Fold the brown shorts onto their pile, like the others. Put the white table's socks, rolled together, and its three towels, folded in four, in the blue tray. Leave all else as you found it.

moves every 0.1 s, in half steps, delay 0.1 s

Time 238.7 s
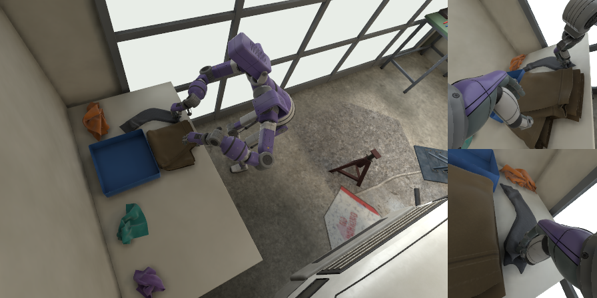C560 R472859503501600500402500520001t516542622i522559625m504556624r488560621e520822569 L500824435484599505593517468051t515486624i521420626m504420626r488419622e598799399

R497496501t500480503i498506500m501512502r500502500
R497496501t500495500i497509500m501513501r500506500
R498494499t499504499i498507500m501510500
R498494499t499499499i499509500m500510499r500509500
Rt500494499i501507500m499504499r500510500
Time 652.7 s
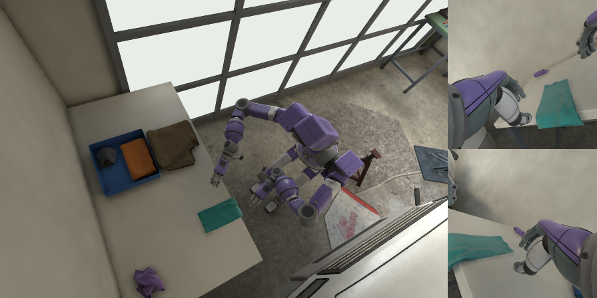C560 R540841381480582446460443428036t515522624i521573625m504572625r487573621e578811497 L588841355458582460550557565036t515479624i521427625m504427625r487427621e645790324

hold
hold
hold
R521502502496504503500t500499500m500501500 L507500495498506504500t500501500m500499500
R546502502493510505500t500498500i500502500m500502500r500502500 L515502487496512509500t500502500i500498500m500498500r500498500
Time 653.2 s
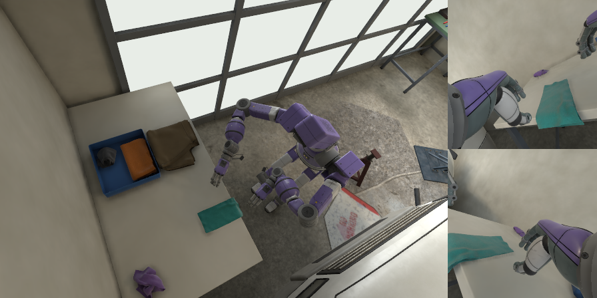C560 R541841381480582446460443429036t515522624i521573625m504572625r487573621e579811497 L588841355458582461551557564036t515479624i521427625m504427625r487427621e645790324

R572504504489514508500 L524502483494516513500
R582502505484518510500t500497500i500502500m500502500r500503500 L527502482492520516500t500503500i500498500m500498500r500498500
R588506508483520512500 L529504478491524518500
R586506507483522512500t501497500i500502500m500502500r500502500 L529506478493526519500t500503500i500498500m500498500r500498500e556508463
R587506505481524511500i500502500m500502500 L528506480493526519500r500498500e566518461
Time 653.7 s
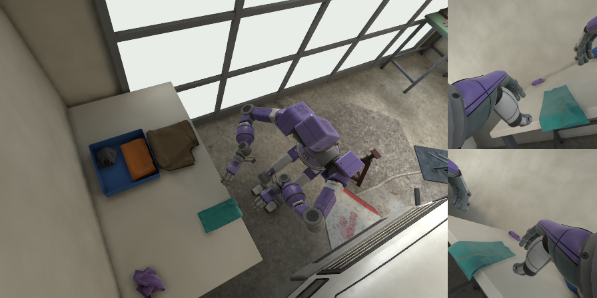C560 R557841382467574441456433440041t514519624i521575625m504575625r487576621e594830500 L593841351443574464553567553042t515482624i521425625m504425625r487424621e652788317

R583508503480526513500t500498500i500503500m500502500r500502500 L527508482490526520500t500502500i500497500m500497500r500497500e570522463
R572508502480524513500t500498500m500502500e644576471 L521508484489526522500e566518470
R564510501480524513500t500497500i500502500m500502500r500502500 L519510485491528522500t501502500i500498500m500498500r500498500e569520474
R551508496480524513500i500502500m500502500r500502500 L514510489492528521500t501502500i500498500m500498500r500498500e568518476
R539510493482524514500t500498500i500502500m500502500r500503500 L513510491490528520500t500503500i500498500r500498500e562520484
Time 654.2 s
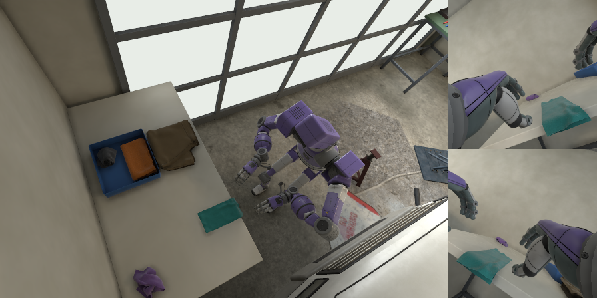C560 R576842384447559439453420463048t515515624i521578625m504578625r487579621e628851494 L598842347423559474550580534048t515484624i521422625m504421625r487421621e669793309

R525514490483516516500i500502500m500502500e606514457 L507512495488522523500i500498500m500498500r500498500e544530493
R516520490485510522500t500498500i500502500m500502500r500502500e548504479 L504516497487516527500t500502500i500498500r500498500e529544501
R510528489484502528500 L500524500488510530500e514560512
R508532488482498531500t500498500i500502500m500502500r500502500 L499532502487506531500t500502500i500498500m500498500r500498500e506570519
R505538489482494531500r500501500 L498542504486504533500e498576526
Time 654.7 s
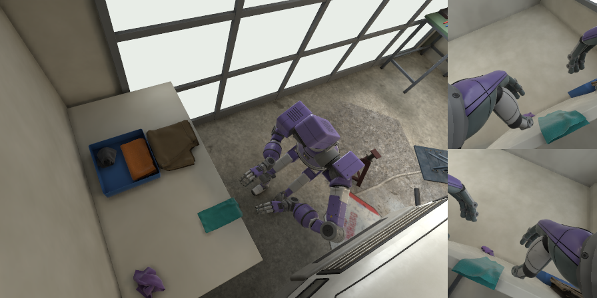C560 R582847381430536438467407483054t515512624i521581625m504581625r487582621e645856487 L600846346408536484533593516054t515488624i521419625m504419625r487418621e680806309

R504546491484494532500t500498500m500502500r500502500 L498550504484504532500t500502500e494580535
R502554492484496532500i500501500m500501500r500501500 L495554506486504533500i500499500r500499500e490582542
R500558491484496532500t500498500i500502500m500501500r500502500 L492558507487504531500t500502500i500498500m500498500r500498500e489582550
R495562491485496530500m500501500r500501500 L491562509487504531500e488586561
R495562493485496530500 L488564510485502530500e488588570
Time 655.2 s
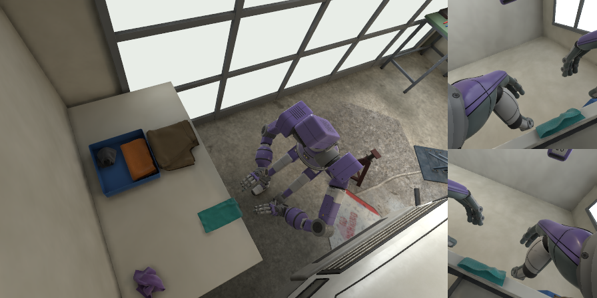C560 R583857379427508433492400496058t515510624i521583625m504583625r487584621e631856483 L598857347402508484508600503058t515490624i521417625m504417625r487416621e678823317

R495550493487496522500m500501500 L489552508488502523500e489568564
R496536496493498514500 L493536505493500514500e489546548
R496518498496500507500 L496516503496500507500e494520526
R498506499
hold
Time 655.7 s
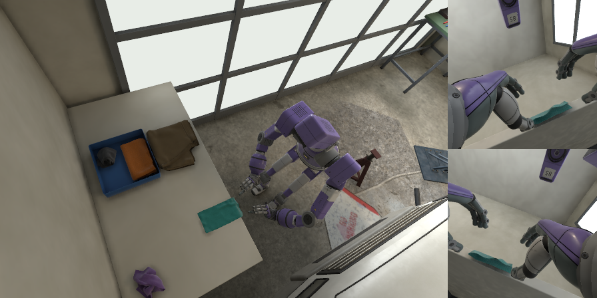C560 R582868378429488431511401506060t515509624i521584625m504584625r487585621e625858470 L596868349402488486489599495060t515491624i521416625m504416625r487415621e675838331

hold
R498500495e487498498 L494500499
R495500487e483498489 L489500499e502506505
R493500479 L483500498e503508508
R493500474i500499500m500499500 L481502497i500501500m500501500r500501500e497508510
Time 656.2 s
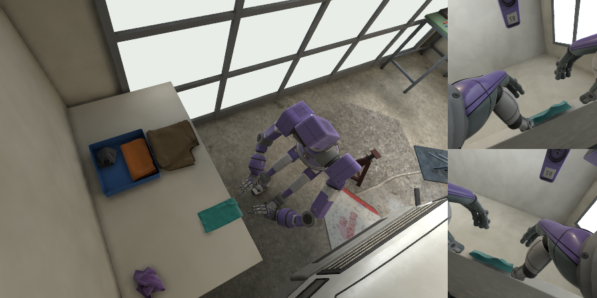C560 R582868376429488431511401506060t515509624i521584625m504584625r487585621e623858468 L595868349402488486489599495060t515491624i521416625m504416625r487415621e675839332

R491500473 L479500497e491506509
R488500474t500501500r500499500 L478500496499500502500t500499500
R486500475 L476500495
R485500477 L476500495
R482498478 L475498492
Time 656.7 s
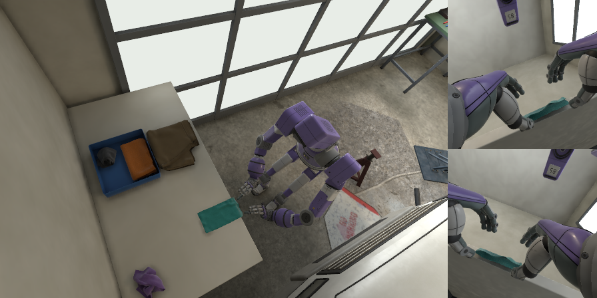C560 R579868370429488431511401506059t515510624i521584625m504584625r487584621e622858462 L590868348402487486488599494059t515490624i521416625m504416625r487416621e673840334

R480500481501498503500 L476498490
R477500484e476492481 L474500489
R476498486500500500500t500501500e475492483 L475500488t500499500i500501500r500501500
R475498488i500499500m500499500 L475498488m500501500
R477498488501500498500t500503500i500497500m500497500r500497500 L477496488t500497500i500503500m500503500r500503500
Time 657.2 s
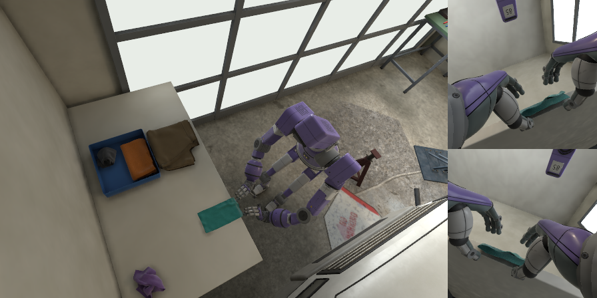C560 R574867365429487431512401506058t515510624i521584625m504584625r487584621e617857456 L583868345402487486488599494058t515490624i521417625m504416625r487416621e669840337

R482496491501500498500t500505500i500498500m500499500 L482496491t500493500i500504500m500502500
R491494496t501512500i500494500m500497500r500495500 L491494496501500498500t500498500i500502500m500502500
R500492500t500503500i500496500m500496500 L500492500t500499500i500501500r500504500
R504490504t500505500i500496500m500497500r500495500 L505490503t500493500i500505500m500503500r500506500
R506490505t500512498i500492499m500494499r500496500 L507492504t500499500i500502500r500502500
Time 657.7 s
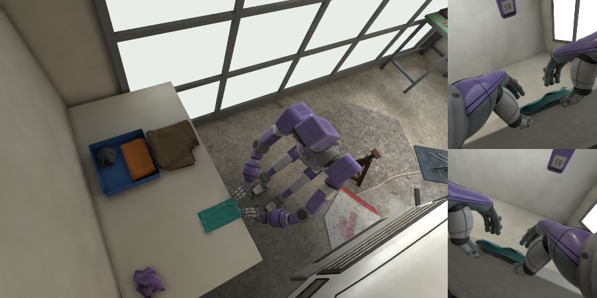C560 R570866363429488431511401505045t515518624i521578625m504579625r487578621e615856456 L580866344402488486489599495050t515485624i521420625m504419625r487421621e667839336

R507492504t501515497i500491499r500495500 L507492504t500496500i500505500m500505500r500505500
R507492504t500498500i500499500m500499500r500498500 L507490504499500502500t500497500i500505500m500505500r500505500
R507490504499500502500t499497502i500498501m500496501r500495500 L505490503m500505500r500505500
R504490502i500498501r500495500 L504490502t500496500i500505500m500505500r500505500
R500490500t500502500i500495500m500495500r500495500 L502490501t500496500i500504500m500505500r500505500
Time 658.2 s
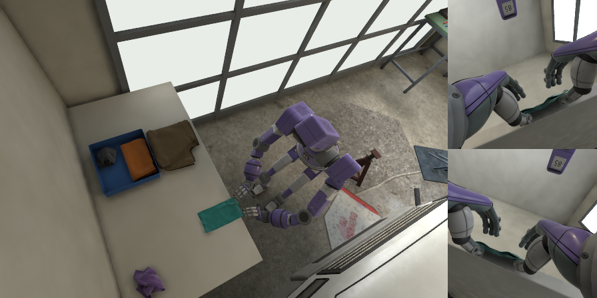C560 R572864364429488431512401505033t515524624i521571626m504573625r487571621e615856458 L581864345402487486488599494037t515479624i521428625m504427625r487428621e669838334

R496490498t500504500i500495500m500495500r500495500 L498488499t500496500i500504500m500505500r500505500
R495488497t500505500i500494500m500495500r500495500 L495488497499500502500t500494500i500504500m500505500r500505500
R491486496i500495500m500495500r500495500 L489488495500500500500t500496500i500504500m500505500r500505500
R487486494t500504500i500496500m500495500r500496500 L487488494t500496500i500505500m500505500r500504500
R487490494502500496500t500501500m500499500r500496500 L487488494502500496500t500496500i500505500m500505500
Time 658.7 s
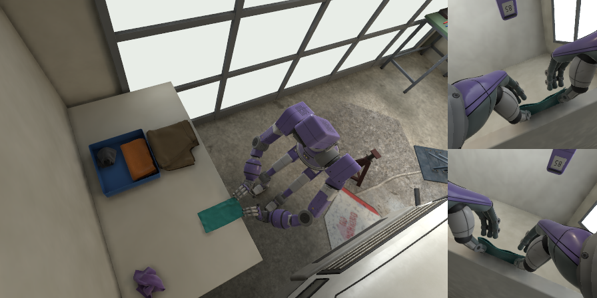C560 R571861363429488431512401506020t515529624i521563626m504566625r487564621e615856459 L580861344402487486488599494024t515473624i521434625m504434625r487436621e669837332

R489494495503500495500t500508498i500494498m500498499r500494500 L491492496503500495500t500496500
Rt500502500i500499500m500497500r500499500 L495498497t500496499r500504500
Rt500505498i500497499m500498499r500497500 Lt501489497i499506498m500504499r500506500
Rt501511497i499494498m500496499r500497500 Lt500498500i500501500m500501500r500502500
Rt500498501i500502501m500499501r500502500 Lt500494498i500504499m500502499r500503500
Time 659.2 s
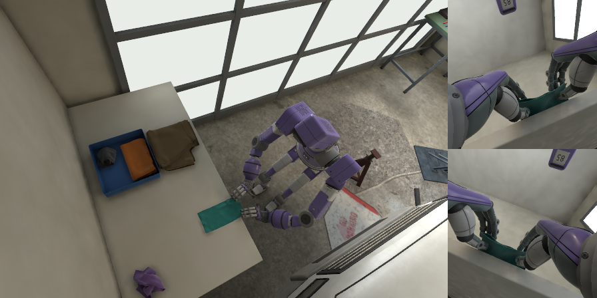C560 R569860363429490431509401504010t515535624i521559625m504562625r487559621e614856460 L578859343402490486490599495010t516465623i521441625m504440625r487441622e669835331

Ri500505501m500500501r500504500 Lt499504501i500497501m500498500r500496500
Rt499493502
Li500497501
Rt500499500 Lt500502501
hold
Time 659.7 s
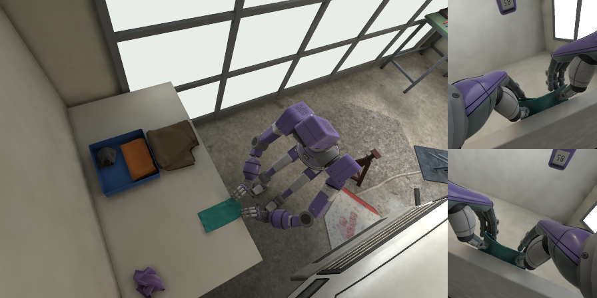C560 R569860363429490431509401504013t515533625i521561625m504561625r487561622e614856460 L578859343401490486490599495012t515466624i521439625m504439625r487439622e669835331

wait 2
Rt500502500r500497500 Lt500498499i500501499r500504500
R498500499t501506498i500498499m500498499r500495500 L498502499t501493498i500504499m500501500r500506500
R496502498t500502500i500499500m500498500r500498500 Lt500497500i500503500m500504500r500503500
R496504498t500503500i500497500m500495500r500497500 L496502498t500496499i500502500m500501500r500502500
R498504499i500498501r500495500 L497502496t499502501i500500501m500501500r500502500
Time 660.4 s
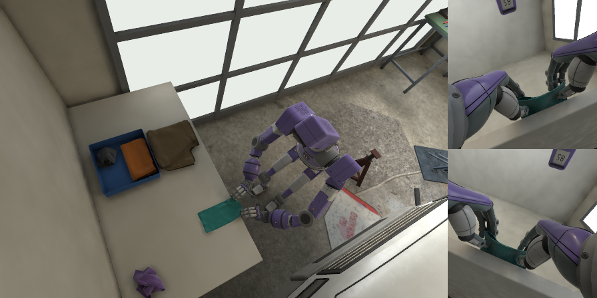C560 R568860362429490431509401504008t515536624i521560625m504559625r487558622e614856459 L578860343401490486490599495006t515463624i521442625m504441625r487443622e669835331

R498502499t500503500i500497500m500495500 L497504496t500499501i500504500m500504500r500505500
Rt500503500i500496500m500495500r500494500 Lt500499501r500505500
Rt500503500i500495500m500495500r500494500 Lt500496500i500506500m500505500r500505500
Rt500504500i500496500m500495500r500495500 Lt500495500i500504500m500505500r500505500
R500502500t500505500i500494500m500494500 Li500505499m500505500r500504500
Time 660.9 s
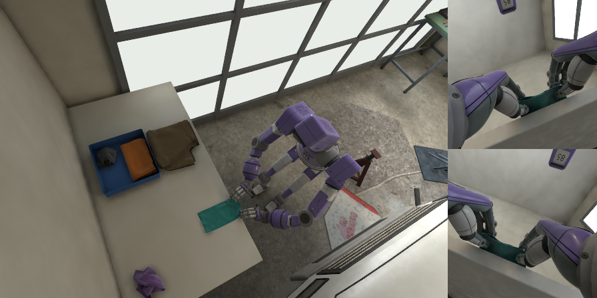C560 R568860362429490431509401504000t515538625i521555626m504552626r487548622e613856459 L577860343401490486490599495000t515461625i521447626m504447625r487450622e668836332

Rt500507499i500494499 Lt500494500i500507498m500505500
Rt500503499i500492498 Lt500493499m500505500
R498500499t501515495i499491497m501494497 Lt501490497i499506498m501503499
Rt502526491i499488495m501491495 Lt502479492i498512496m501506497
Rt503533486i498484493m501489494 Lt503470487i498517493m501508495
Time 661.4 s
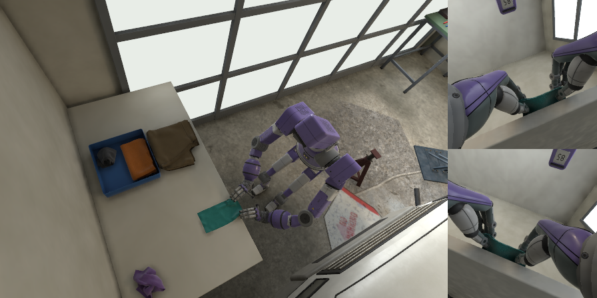C560 R568860362429490431509401504000t515536626i521551626m504550627r487547622e613856458 L577860343401490486490599495000t515461626i521448626m504450626r487453622e668836332

Lt503470486i498518492m501509495
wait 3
Lt502471487i495516493
hold
hold
Lt502470487
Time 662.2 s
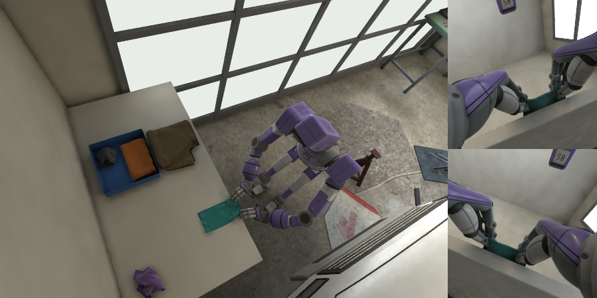C560 R568860362429490431509401504000t515538626i522551626m503550627r487547622e613856458 L577860343401490486490599495000t516459625i526450626m505450626r487453622e668836332

hold
R498492499502500496500 L496492498502500496500
R493476496504498493500 L493478496504498493500
R489458495506498487500 L487458494505498489500
R486444493508498484500 L485446495508498484500e515454452
R484436492509498482500 L484436492509498482500e517446448
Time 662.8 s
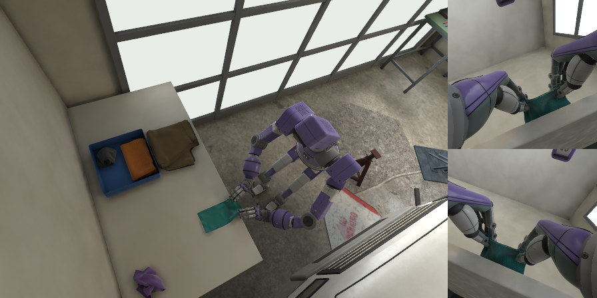C560 R566853361429499430501400500000t515538626i522551626m503550627r487547622e613855464 L575853342401498484498600499000t517459625i526449626m505450626r487453622e671830325

R483434489509498482500 L485434490510498480500
R483436489509498482500 L485436490509498482500
R481434488509496482500 L483434489509498482500
R481436488510496480500 L483436489510498480500
R479434488513496478500e539514479 L483432489512496479500e514450471
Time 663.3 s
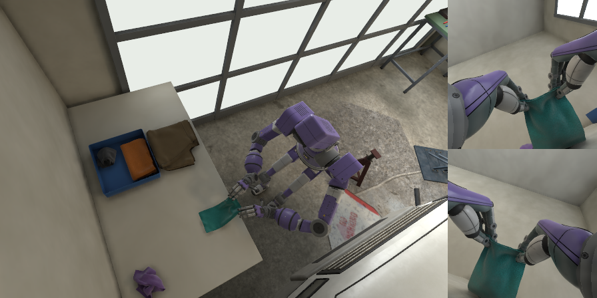C560 R561839358432515429486401492000t515538626i522551626m503550627r487547622e613855467 L571839339403515483514599507000t517458625i526449626m505450626r487453622e675820316

R479438488513494478500 L486438488512494479500e508452475
R479440488511494483500e500502473 L486444488512494479500e505458480
R480442486511494483500e442480491 L484448488512494479500e504462484
R479444483512494479500e399458501 L484444488512494479500e501458485
R477444480513492478500e387444498 L485440486512494479500e498450486
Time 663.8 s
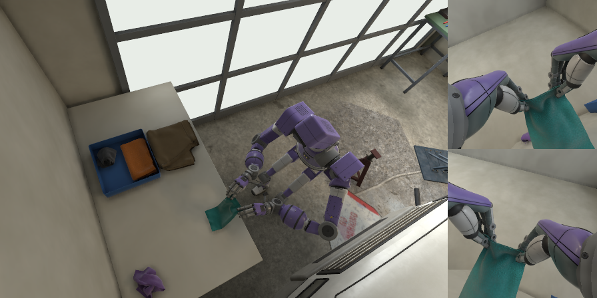C560 R556823355440534428469407481000t515538626i522551626m503550627r487547622e614856462 L567824336408535481531593519000t517458625i526449626m505450626r487453622e678808310

R478442480516492477500 L485438486515492478500e495446487
R481436484517492475500 L487434487516492477500e492440489
R486434488517492475500 L489432490514492476500e488436492
R490434493515492474500 L494432495514494476500e493432492
R493430496515496474500 L495430497517496475500e494428495
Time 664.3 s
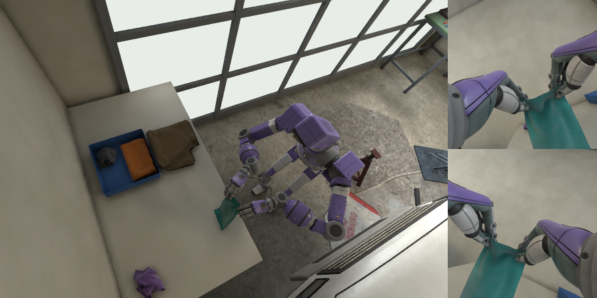C560 R552808350454555431453419467000t515538625i522551626m503550627r487547622e588839459 L564808333419555481547582533000t517458625i526449626m505450626r487453622e676794307

R496432498518498473500 L497432496518498473500e496426498
R499432497520500474500 L498434499518500473500e500426500
R501428498520500474500 L500430500520500474500e497424505
R502432501519500476500 L502432501519500476500
R502434501516500477500 L502434501516500477500
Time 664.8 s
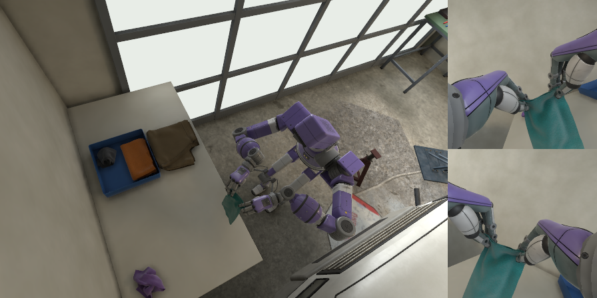C560 R552790350470575441436438455000t515538625i522551626m503550627r487547622e574820449 L564790333434574491563563545000t517458625i526449626m505450626r487453622e675775306

R502450501513500482500 L502452501512500479500
R502464501508498488500 L502466501509500487500
R502482501504500493500 L502482501505500494500
R500494500
hold
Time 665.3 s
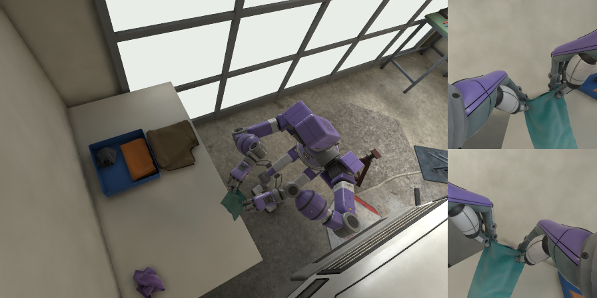C560 R553781351480582447429450450000t515538625i522551626m503550627r487547622e570808441 L565781333443582497571550550000t517458625i526448626m505450626r487453622e675764308

hold
hold
hold
hold
hold
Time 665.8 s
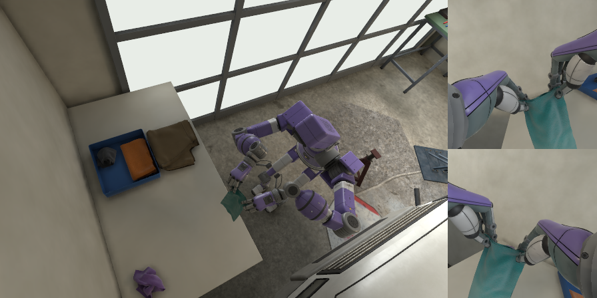C560 R552781351480582447429450450000t515538625i522551626m503550627r487547622e570808441 L565781333443582497571550550000t517458625i526448626m505450626r487453622e675764308

B501499500
B502496499
B504493499
B505490498
B506488498
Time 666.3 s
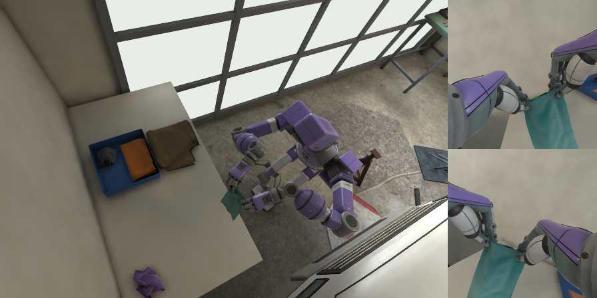C560 R550781352479582447429450450000t515538625i522551626m503550627r487547622e568808442 L563781335443582498571550550000t517458625i526448626m505450626r487453622e673764309

B508485497
B510482497
B511479496
B512476495
B513474495
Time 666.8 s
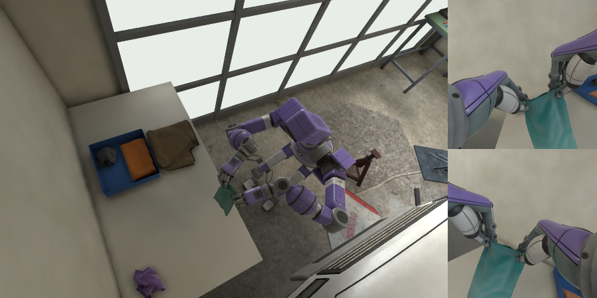C560 R540781358479582447428450451000t515538625i522551626m503550627r487547622e560808447 L552781341443582498571550549000t517458625i526448626m505450626r487453622e663764313

B515472495
B516471494
B516469494
B518466494
B518465494
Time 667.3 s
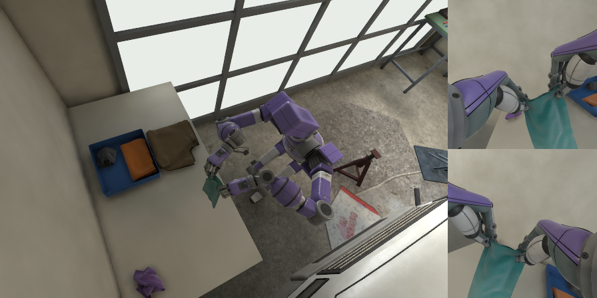C560 R524781369478582448428450452000t515538625i522551626m503550627r487547622e546808457 L535781351443582499572550548000t517458625i526448626m505450626r487453622e646764322

B519464493
B520462492
B521461492
B521460492
B521459493
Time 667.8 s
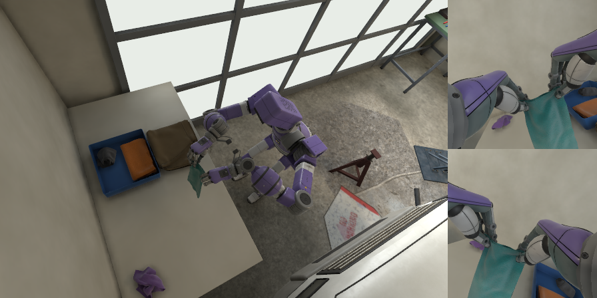C560 R502781383476582448426450454000t515538625i522551626m503550627r487547622e527808471 L513781365443582501573550546000t517458625i526448626m505450626r487453622e624764332

B522458493
B522458492
B521458492
B522458492
B522458492
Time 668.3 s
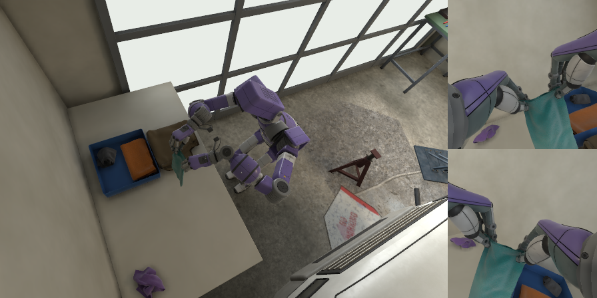C560 R479781400475582449425450456000t515538625i522551626m503550627r487547622e506808486 L490781381443582502575550544000t517458625i526448626m505450626r487453622e599764346

B522459492
B521460493
B520461493
B520461492
B519463492
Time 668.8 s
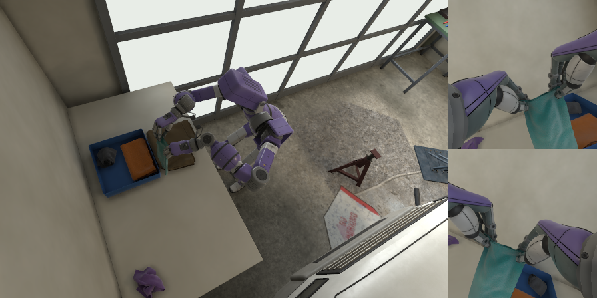C560 R457781416474582450424450458000t515538625i522551626m503550627r487547622e487808502 L468781398443582504576550542000t517458625i526448626m505450626r487453622e576764359

B519464493
B518466494
B517468494
B516470494
B514472495
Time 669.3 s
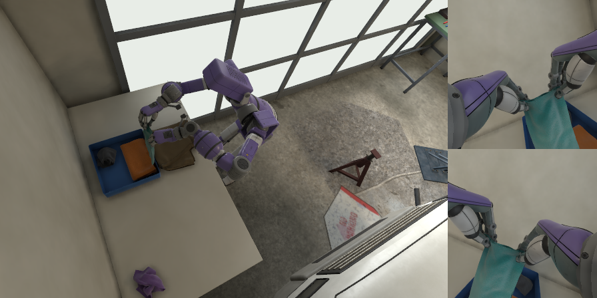C560 R438781431472582450423450460000t515538625i522551626m503550627r487547622e470808517 L448781413444582505577550540000t517458625i526448626m505450626r487453622e555764371

B513474496
B512477496
B511480496
B510481496
B509484497
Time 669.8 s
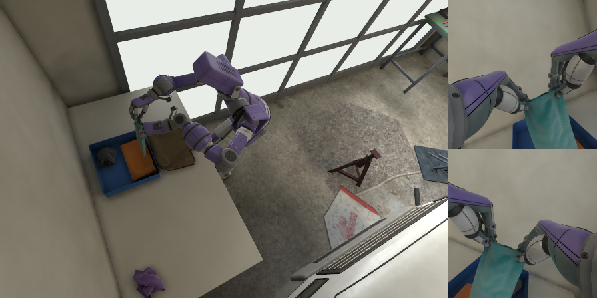C560 R426781442472582451422450462000t515538625i522551626m503550627r487547622e458808527 L436781423444582506578550538000t517458625i526448626m505450626r487453622e541764380

B507487497
B505490498
B504493499
B503495499
hold
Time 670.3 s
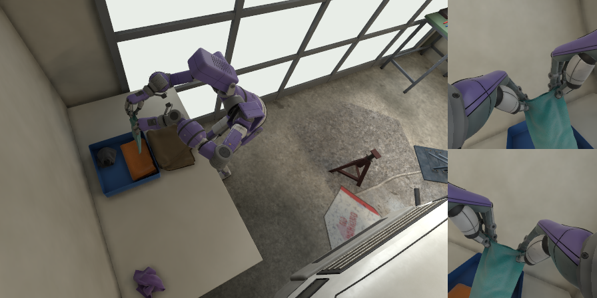C560 R421781447471582451422450462000t515538625i522551626m503550627r487547622e453808532 L430781427444582507578550538000t517458625i526448626m505450626r487453622e534764385

hold
hold
hold
hold
hold
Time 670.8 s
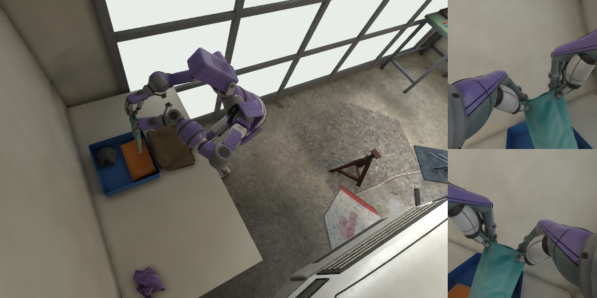C560 R420781447471582451422450462000t515538625i522551626m503550627r487547622e452808533 L430781428444582507578550538000t517458625i526448626m505450626r487453622e534764385

hold
hold
hold
hold
hold
hold
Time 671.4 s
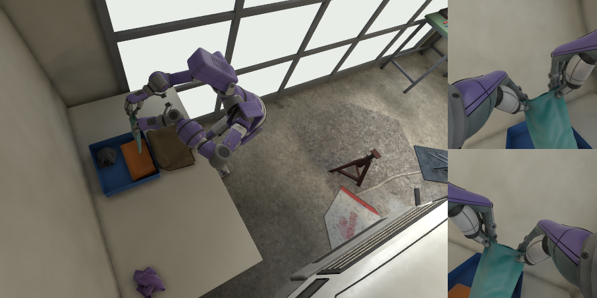C560 R420781447471582451422450462000t515538625i522551626m503550627r487547622e452808533 L430781428444582507578550538000t517458625i526448626m505450626r487453622e534764385

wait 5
R506506505502500496500 L506506505502500496500
R514514512503500495500 L514514512503500495500
R519522516504500491500 L520522514504500491500
R521528517505500489500 L522528515505500489500
R521534517506500487500 L519532516506500487500
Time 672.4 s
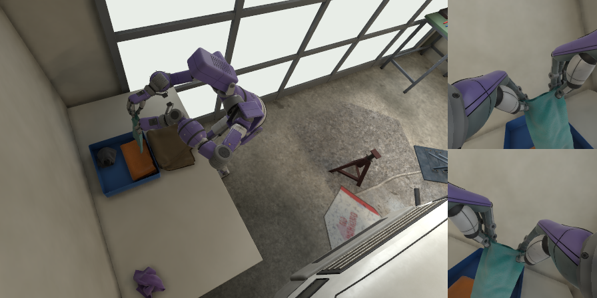C560 R423784449475585453420455461000t515538625i522551626m503550627r487547622e452809534 L433785430447585509580546539000t517458625i526448626m505450626r487453622e534765385

R517540515507500486500 L515538514507500486500
R509540509507500486500 L509542509507500486500
R504544504506500487500 L504544504507500486500e496508500
R497544501506500492500 L500544500505500489500e496510500
R494544499505500494500 L495544497504502493500e496512500
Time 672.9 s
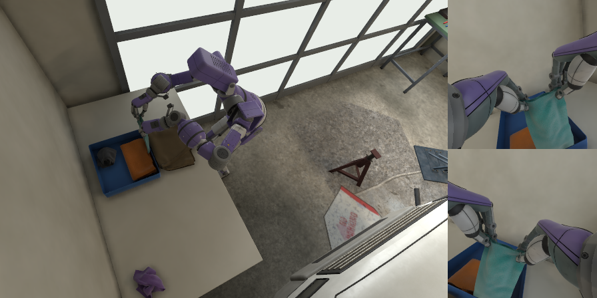C560 R427795452485589458415466459000t515538625i522551626m503550627r487547622e454813536 L436795433458590514585534541000t517458625i526448626m505450626r487453622e533767385

R486542493 L486542493
R477534488501500498500 L477532488
R470528485 L470530485
R466524483 L466524483
R466526483 L466526483
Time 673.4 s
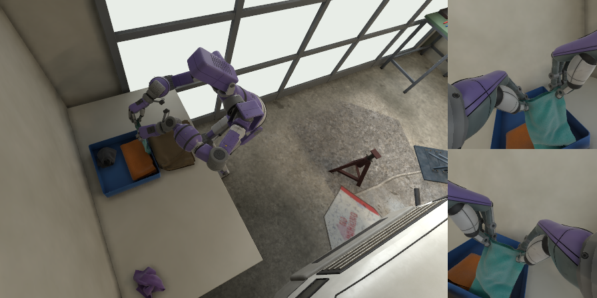C560 R420805449487591460415469458000t515538625i522551626m503550627r487547622e456817537 L430805430460590515586531541000t517458625i526448626m505450626r487453622e530772385

R468526484 L468526484
R470528485 L468528484
R468530484 L470530485500498500500
R468532484 L470530485
R470530485 L470530485e488510507
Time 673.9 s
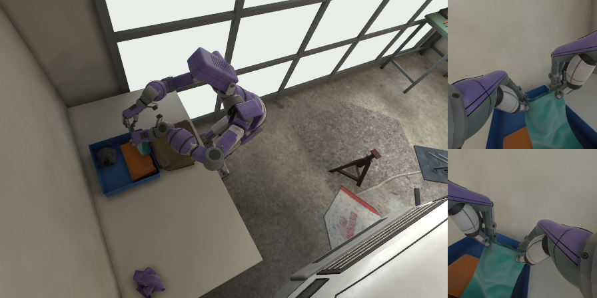C560 R413812446487591460415469458000t515538625i522551626m503550627r487547622e457819535 L422812426460591515586531541000t517458625i526448626m505450626r487453622e526776387

R470530488 L470530485
R470532488 L471532486
R470532488 L471532486
R471534486 L471534486
R473532487 L473534487
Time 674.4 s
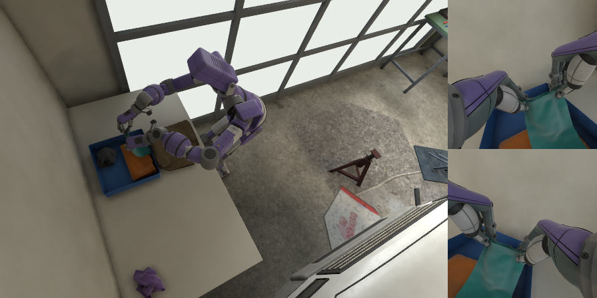C560 R405820442487591460415469458000t515538625i522551626m503550627r487547622e458820533 L414820422460590515586531542000t517458625i526448626m505450626r487453622e522779390

R473532487 L475534488
R480526490 L478526489
R487518494 L486518493
R495508497 L495508497
hold
